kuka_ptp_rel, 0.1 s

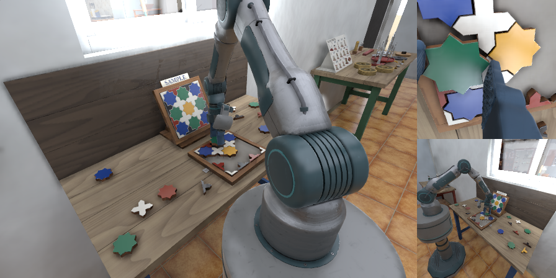R joints 8 49 95 -2 46 -94, 562 -77 57, -20 1 -98, -98 3 20, 65. Torso joints 245. Base. Camera -172 272 611, 78 -31 -55, -40 -92 -4

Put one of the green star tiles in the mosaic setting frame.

PTP_REL {A1 0.07, A2 0.35, A3 -0.16, A4 0.04, A5 -0.14, A6 0.15}
GRIP(54.9)
